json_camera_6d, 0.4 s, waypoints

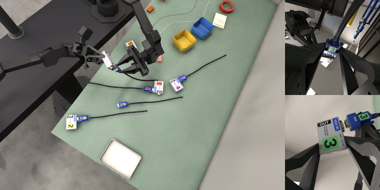R -149 -152 775, 93 21 -29, 27 10 96, 49. L -98 -117 832, -85 40 -35, 50 84 -24, 30. Camera 992, 7 -33 -94
{"right": {"position": [-0.149, -0.152, 0.775], "rotation": [-0.234, 0.972, -0.034, 0.274, 0.099, 0.957], "gripper": 0.049}, "left": {"position": [-0.098, -0.117, 0.832], "rotation": [-0.193, 0.372, 0.908, 0.495, 0.836, -0.237], "gripper": 0.030}}

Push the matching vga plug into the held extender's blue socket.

{"right": {"position": [-0.148, -0.150, 0.775], "rotation": [-0.235, 0.972, -0.028, 0.276, 0.094, 0.957], "gripper": 0.039}, "left": {"position": [-0.100, -0.118, 0.827], "rotation": [-0.202, 0.372, 0.906, 0.493, 0.838, -0.234], "gripper": 0.020}}
